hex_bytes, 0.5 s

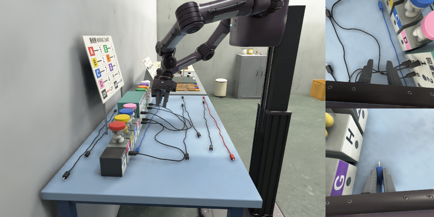R -32 441 1495, -9 84 54, 99 1 15, 13. L -10 318 1024, -18 92 -34, -88 0 48, 28. Base. Camera 462, 0 31 95, 100 0 0

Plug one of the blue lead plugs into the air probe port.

92889777E7DD7FC81BFFF885704897838842777BEB800800800
